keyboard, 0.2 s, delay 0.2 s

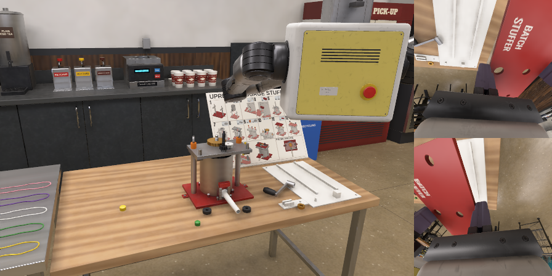R 582 320 1380, -19 98 -10, 88 22 43, 0. L 454 322 1303, 21 97 10, 87 -23 43, 0. Base. Camera 631, 0 33 95, 100 -1 0

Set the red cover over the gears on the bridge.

B 0 0 1.5
